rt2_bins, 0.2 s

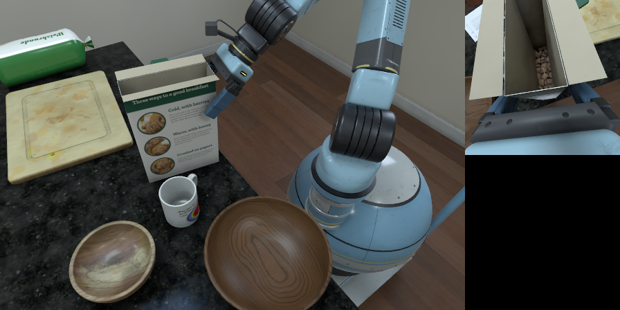R 490 -221 1105, 68 -14 -72, -20 -98 0, 94. Camera 754 281 1534, -38 -55 -74, -83 56 1

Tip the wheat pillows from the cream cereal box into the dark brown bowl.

0 134 127 123 128 128 128 0
